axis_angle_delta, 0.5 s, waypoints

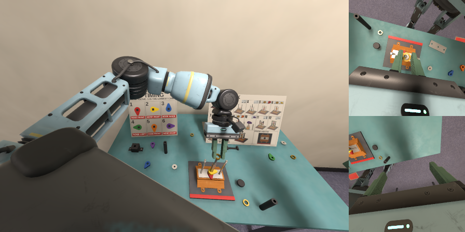R 446 -344 316, 1 1 -100, 42 -91 -1, 109. L 380 2 202, -46 -21 -86, -42 91 0, 21. Base. Camera 92 39 598, 68 35 -65, 46 -89 0

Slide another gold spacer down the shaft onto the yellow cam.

right position: 0.0 0.0 0.0
left position: -0.2 -0.1 -4.8; rotation: -0.64 0.67 0.39 0.1; gripper: 1.8
base: 0.0 0.0 0.0
